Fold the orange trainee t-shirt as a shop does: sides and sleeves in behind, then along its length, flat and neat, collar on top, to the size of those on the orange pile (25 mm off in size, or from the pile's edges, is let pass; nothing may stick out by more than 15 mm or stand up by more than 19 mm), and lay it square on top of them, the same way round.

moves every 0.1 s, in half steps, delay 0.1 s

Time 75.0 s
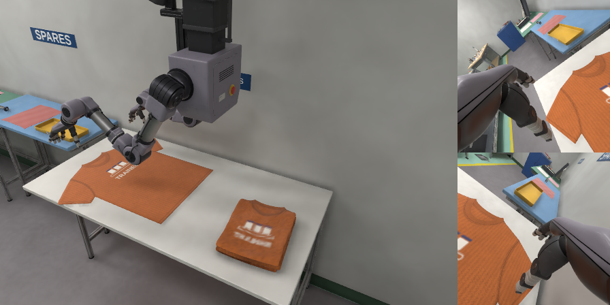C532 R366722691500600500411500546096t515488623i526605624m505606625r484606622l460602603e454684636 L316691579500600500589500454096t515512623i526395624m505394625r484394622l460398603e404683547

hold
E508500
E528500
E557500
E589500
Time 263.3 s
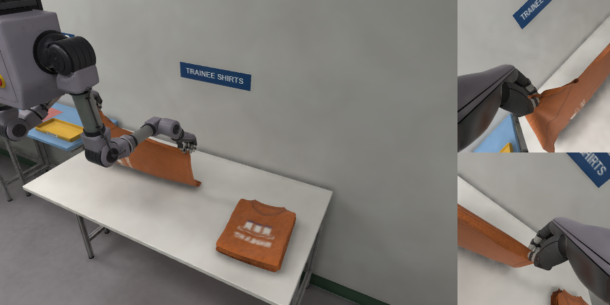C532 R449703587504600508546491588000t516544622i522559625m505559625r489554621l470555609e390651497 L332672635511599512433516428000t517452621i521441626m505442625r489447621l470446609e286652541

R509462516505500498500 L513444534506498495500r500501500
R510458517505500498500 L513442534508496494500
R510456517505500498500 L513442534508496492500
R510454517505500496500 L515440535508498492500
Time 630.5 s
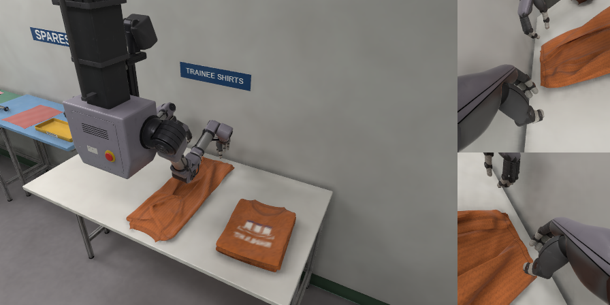C532 R490744643500600500488500599038t515521624i523573625m505573625r487574622l466574609e451713555 L432748679500600500400500505036t515478624i523427625m505428625r487428621l466427609e380703609

hold
hold
B500498500
B500490500
B501476501
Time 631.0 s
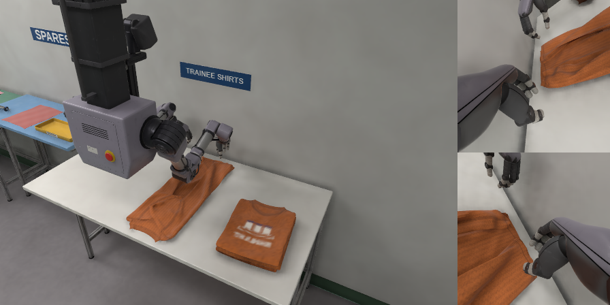C532 R490744643500600500488500599038t515521624i523573625m505573625r487574622l466574609e453713554 L433748679500600500400500505036t515478624i523427625m505428625r487428621l466427609e382703608

B501462502
B501452502
L503500496500502500500 B501447501
B502452501
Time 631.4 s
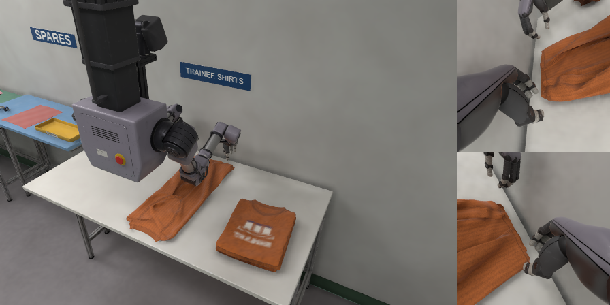C532 R505744636500600500487500599038t515521624i523573625m505573625r487574622l466574609e469713546 L448748672500600500400500505036t515478624i523427625m505428625r487428621l466427609e398703600

B501462501
L496500504 B501478501
hold
hold
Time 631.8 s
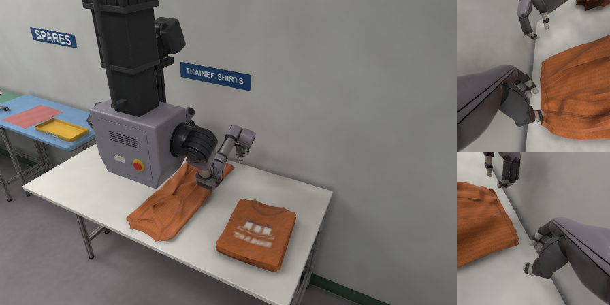C532 R518744630500600500487500599038t515521624i523573625m505573625r487574622l466574609e480713542 L461748665500600500400500505036t515478624i523427625m505428625r487428621l466427610e408703595

hold
hold
hold
hold
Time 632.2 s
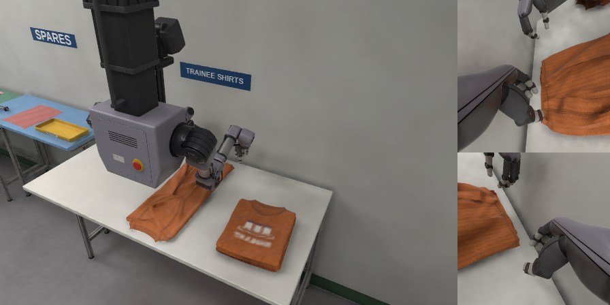C532 R517744631500600500487500599038t515521624i523573625m505573625r487574622l466574609e479713542 L460748666500600500400500505036t515478624i523427625m505428625r487428621l466427609e408703596

hold
L496520497t500499500
L494538492t501494500i500503500m500501500r500501500l500502500
L493546490t500499500i500501500m500499500
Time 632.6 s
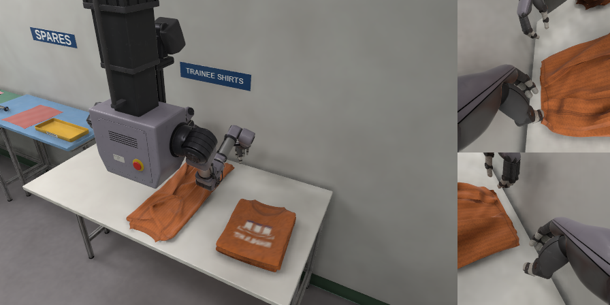C532 R517744631500600500487500599038t515521624i523573625m505573625r487574622l466574609e479713542 L459751666500600500400500505035t515478624i523428625m505428625r487428621l466427610e407704595

L494542492t500494499i500503500m500502500r500501500
L496538496t500502500i500501500m500501500
L496534497
L498530496i500499500
